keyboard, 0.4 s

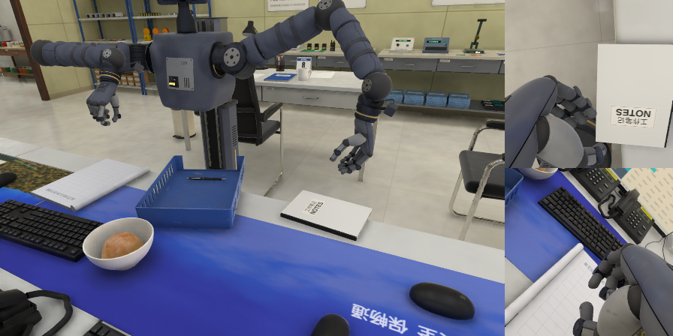R -475 317 1010, 0 100 0, -25 0 -97, 9, tips 17 30 106, 18 64 107, 6 43 74, -10 40 66, -21 39 59. L 231 385 805, -77 63 -8, -63 -77 -7, 33, tips 15 -22 124, 21 -71 126, 4 -71 125, -12 -72 122, -27 -74 109. Camera 510, -1 44 90, 100 3 0

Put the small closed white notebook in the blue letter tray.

R> x1 L> d10 f10 w15 k5 q25 j11
